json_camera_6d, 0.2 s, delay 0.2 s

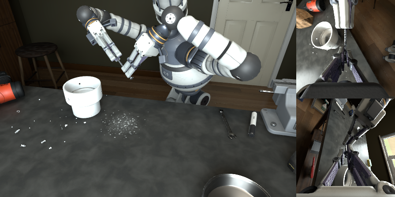R -122 -159 778, 56 78 -29, -12 -27 -96, 8. L -67 -101 747, -61 62 49, 56 -10 82, 5. Camera 460, 0 -84 -54
{"right": {"position": [-0.122, -0.159, 0.778], "rotation": [0.818, -0.572, 0.057, -0.120, -0.267, -0.956], "gripper": 0.008}, "left": {"position": [-0.067, -0.101, 0.747], "rotation": [-0.560, -0.778, 0.285, 0.558, -0.100, 0.824], "gripper": 0.005}}

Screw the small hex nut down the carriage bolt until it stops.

{"right": {"position": [-0.122, -0.159, 0.777], "rotation": [0.341, -0.529, -0.777, -0.755, 0.338, -0.562], "gripper": 0.000}, "left": {"position": [-0.067, -0.101, 0.747], "rotation": [-0.558, -0.778, 0.287, 0.560, -0.099, 0.822], "gripper": 0.000}}
